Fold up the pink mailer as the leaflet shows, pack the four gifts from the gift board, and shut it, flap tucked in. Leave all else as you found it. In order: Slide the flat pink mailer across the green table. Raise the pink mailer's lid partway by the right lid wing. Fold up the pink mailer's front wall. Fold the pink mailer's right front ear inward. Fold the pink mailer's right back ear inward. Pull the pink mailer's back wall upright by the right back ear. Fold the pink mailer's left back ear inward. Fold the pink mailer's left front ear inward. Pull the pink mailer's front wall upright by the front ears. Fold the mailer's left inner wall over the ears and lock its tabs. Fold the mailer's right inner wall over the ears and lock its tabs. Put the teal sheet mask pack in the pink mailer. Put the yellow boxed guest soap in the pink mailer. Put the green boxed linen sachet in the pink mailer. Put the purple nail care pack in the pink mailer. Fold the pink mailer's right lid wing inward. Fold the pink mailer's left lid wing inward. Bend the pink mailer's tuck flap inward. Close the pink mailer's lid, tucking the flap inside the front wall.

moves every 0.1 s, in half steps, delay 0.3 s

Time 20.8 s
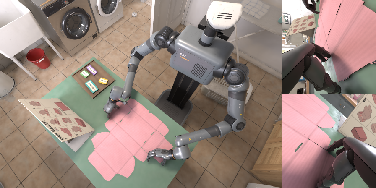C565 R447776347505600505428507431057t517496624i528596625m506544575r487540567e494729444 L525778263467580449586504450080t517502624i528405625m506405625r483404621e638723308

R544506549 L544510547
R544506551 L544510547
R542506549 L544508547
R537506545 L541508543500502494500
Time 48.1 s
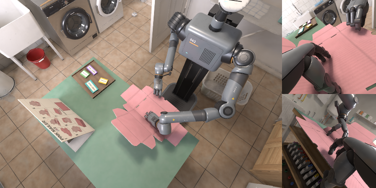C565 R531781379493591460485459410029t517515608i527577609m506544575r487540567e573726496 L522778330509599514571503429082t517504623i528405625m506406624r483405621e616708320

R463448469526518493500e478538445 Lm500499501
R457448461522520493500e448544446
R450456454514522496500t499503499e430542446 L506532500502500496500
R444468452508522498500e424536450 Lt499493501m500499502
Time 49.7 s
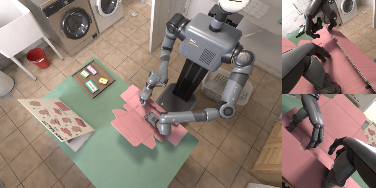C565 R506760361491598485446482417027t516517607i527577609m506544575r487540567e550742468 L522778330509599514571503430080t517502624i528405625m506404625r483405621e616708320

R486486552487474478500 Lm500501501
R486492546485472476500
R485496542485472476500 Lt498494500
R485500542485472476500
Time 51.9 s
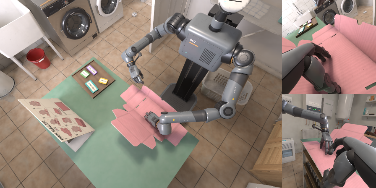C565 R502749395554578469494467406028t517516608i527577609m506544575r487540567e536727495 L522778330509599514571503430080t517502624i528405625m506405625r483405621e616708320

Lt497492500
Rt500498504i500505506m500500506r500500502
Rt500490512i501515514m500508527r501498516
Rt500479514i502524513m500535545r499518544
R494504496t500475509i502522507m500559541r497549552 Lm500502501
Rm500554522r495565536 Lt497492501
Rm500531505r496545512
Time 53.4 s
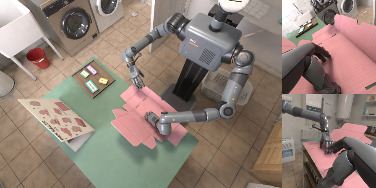C565 R502750395554578469494467406096t517487622i529606624m506607624r482607621e536727495 L522778330509599514572503430081t517502623i528405625m506404624r483405621e616708320

R498532494496492494500t500508502i499492501m500491500r501492500 L506530500
R500560494492484490500t500511502i499488501m500488500r501488500 L504528500m500503502
R502580492488478486500t500510501i499490500m500488500r501488500 L504528500
R506586486486476486500t500512500m500488500r501488500
R511556470488482494500t500510500i499494499m500488500r501488500 Lm500503501
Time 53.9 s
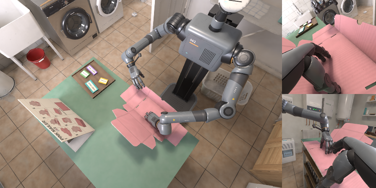C565 R502756395558576470498464407088t517494624i528597626m506599624r483599621e535729492 L522778330509599514572503430080t517501624i528405625m506404625r483405621e616708320

R510516454488490504500t499511499i499491499m500488500r501488500
R496490450484494515500t499511500i499490500m500488500r501488500 Lm500503501
R480480451481492523500t500511500i499489500m500489500r501489500
R480478449481490527500t500510500i499490500m500495500r500495500 Lt498492501
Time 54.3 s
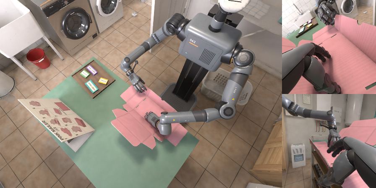C565 R504767389565570471509455411062t517507624i527587625m506584625r484584621e532733483 L522778330509599514572504430080t517501624i528405625m506405625r483405621e616708320

R490480442485488527500t500497500i500495500m500496500r500497500
R506482438491486524500t500500499i500499500m500499500r500497500
R522482435497486520500t501509499i500496499m500497499r500496500
R540488441504488514500t502524496i499489497m500495498
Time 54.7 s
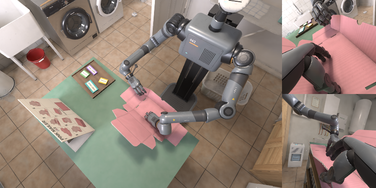C565 R502763380556576465522446418043t517516624i526575625m506575625r485575621e527735476 L522778330509599514572503430080t517502624i528405625m506405625r483405621e616708320

R552494452510490508500t503531493i499485496m500492497
R559502466514492502500t501519496i499492498m500496499
R561510478516492497500t499488503i501508502m500504502r500503500
R556518490516494495500t498478505i501511503
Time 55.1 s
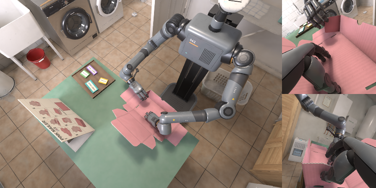C565 R508760368548582471537450422027t518526622i525568623m506570623r485571621e524735470 L522778330509599514572503430080t517502624i528405625m506405625r483405621e616708320

R548524496514496494500t498476505r500502500 Lt498492500
R540526501512498494500t499484502
R532520501510498494500
R514488498506498496500t501496500 Lm500504501
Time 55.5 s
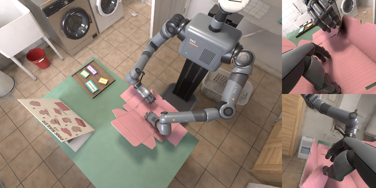C565 R521762365551584483541459419033t517522623i526572624m506572624r485573621e525736469 L522778330509599514572503430080t517501624i528405625m506405625r483405621e616708320

R490454494504502498500t501501499
R462438493508510500500t501503499 Lt498492501
R444440496512516498500t501505499e478490497
R436460500518524495500t501507499
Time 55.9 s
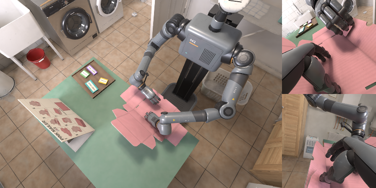C565 R527762366554583488541462417045t516511625i526573624m506573625r485573621e524736470 L522778330509599514572504430080t517502623i528405625m506404625r483405621e616708320

R434484504522528495500t500506500
R434500506522530497500t500505500
R436504506522530497500
R436504506522530497500
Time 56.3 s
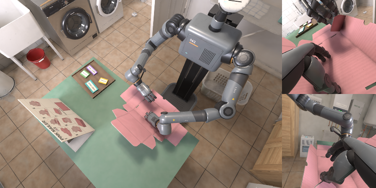C565 R514751366553584490525473407038t517518623i526573624m506573625r485573621e520733470 L522778330509599514572503430080t517502623i528405625m506405624r483405621e616708320

R434504506522530497500
R434504506524530497500
R436504506524530497500 Lt499491501
R436506506522530497500
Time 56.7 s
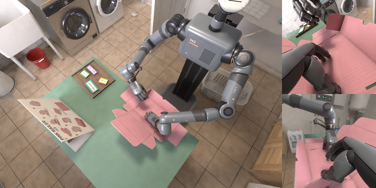C565 R501751368553584491502488401036t517520624i526573624m506573625r485573621e516731471 L522778330509599514572503430080t517502623i528405625m506405624r483405621e616708320

R438506506522528497500
R440508502522528497500
R442512498522530497500
R448520494524530497500
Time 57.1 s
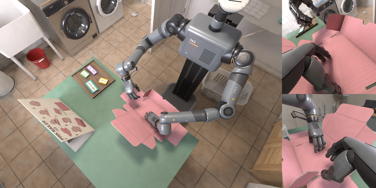C565 R488751371553584494480505402036t517520624i526573624m506573625r485573621e512728471 L522778330509599514571503430080t517502623i528405625m506405624r483405621e616708320

R452524490524530497500 Lm500505502
R456528485522530497500
R461532483522530497500
R463536479522530499500
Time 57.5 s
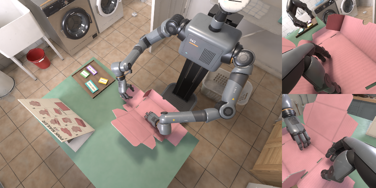C565 R478754370554584495461520410036t517520624i526573624m506573625r485573621e508726467 L522778330509599514571503430080t517502623i528405625m506405624r483405621e616708320

R465538477522528499500
R465538475522528497500
R465538475524530497500
R467538477522528499500
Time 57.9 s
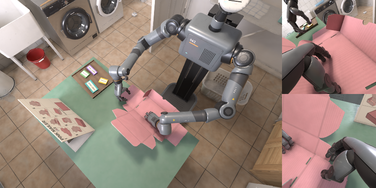C565 R470760367555584497443534425036t517521624i526573624m506573625r485573621e505725461 L522778330509599514571504430080t517502623i528405625m506405625r483405621e616708320

R471534481520524499500 Lm500505501
R482522487512516500500
hold
R496504498
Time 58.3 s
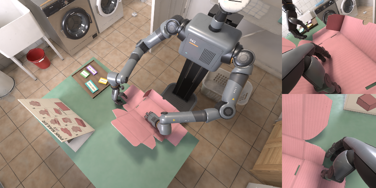C565 R463768363556583498430546446036t517521624i526573624m506573625r485573621e502724451 L522778330509599514571504430080t517502623i528405625m506405625r483405621e616708320

Lt498490502
hold
hold
R513506478500500496500 Lt498491501
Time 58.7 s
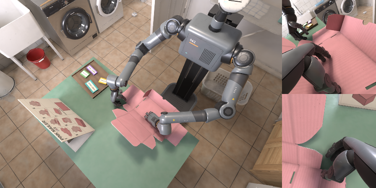C565 R461769362556583498427548451036t517521624i526573624m506573625r485573621e502724450 L522778330509599514571504430080t517502624i528405625m506405625r483405621e616708320

R529506463500502492500
R533492479495502482500 Lm500504501
R530476503491500474500 Lt498492500
R537468515487498482500
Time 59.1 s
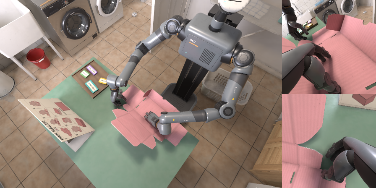C565 R464770359558581498428550451036t517521624i526573624m506573625r485573621e503724448 L522778330509599514571503430080t517502624i528405625m506405625r483405621e616708320

R544468509486496498500 Lt498493500
R554474494486498514500
R557480478489504526500 L506526498
R553490462493506532500i500498500
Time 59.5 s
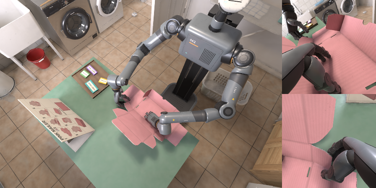C565 R472764360567574492434554447036t517521624i526574625m506573625r485573621e506727454 L522778330509599514571503430081t517502624i528405625m506405624r483405621e616708320

R546500452497508534500
R538512443501508534500
R530520437505508532500
R518532437507506526500
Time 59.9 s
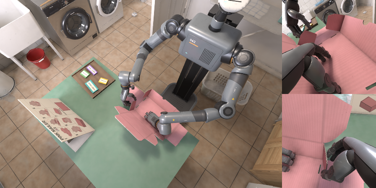C565 R483760356550586485424535446036t517521624i526573624m506573625r485573621e512731458 L522778330509599514571503430081t517502624i528405625m506405624r483405621e616708320

R508542440507502520500
R500544450508500514500i500501501 Lt498492501
R497536462508498510500
R499500484502490506500
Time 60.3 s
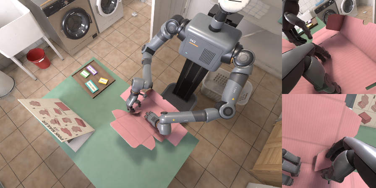C565 R489765344530594486415519451035t517521624i526572624m506573625r485573621e513733448 L522778330509599514571503430080t517502624i528405625m506405624r483405621e616708320

R506464504496480502500i500502500
R505446516494472502500
R503448518494466504500i500502500
R496462514494464504500i500501500
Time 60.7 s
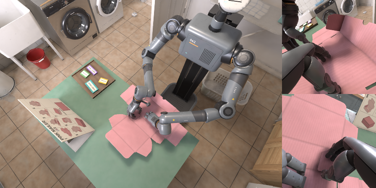C565 R490766339524597490418515445036t517521624i526572625m506573625r485573621e512732445 L522778330509599514571503430080t517502624i528405625m506405624r483405621e616707320

R492478508496464504500i500500499
R490486506496466504500
R488490506496466504500i500499500
R488494506496464504500
